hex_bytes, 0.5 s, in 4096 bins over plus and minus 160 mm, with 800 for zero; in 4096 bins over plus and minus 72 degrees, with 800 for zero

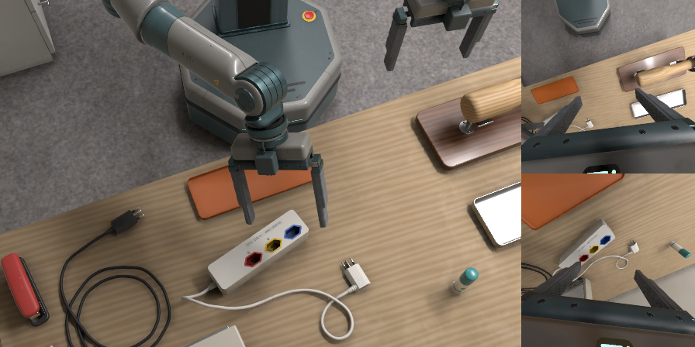R 47 1059 427, 19 84 -51, 94 -30 -16, 128. L 294 901 669, 0 100 0, 98 0 20, 128. Camera 2015, 0 90 44, 100 0 0

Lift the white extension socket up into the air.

8AC74981D89D86DA47000800800800800800800000
